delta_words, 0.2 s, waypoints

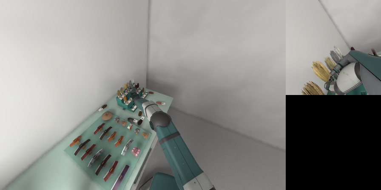R -162 583 739, -85 23 48, 49 0 87, 10, tips 14 29 124, 15 63 125, 6 45 63. Base. Head 28 42. Camera 726, 0 67 74, 100 0 0

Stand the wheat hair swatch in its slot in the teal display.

R left 5 away 6 tipleft 1 close 10t501510497i501490497m500500500
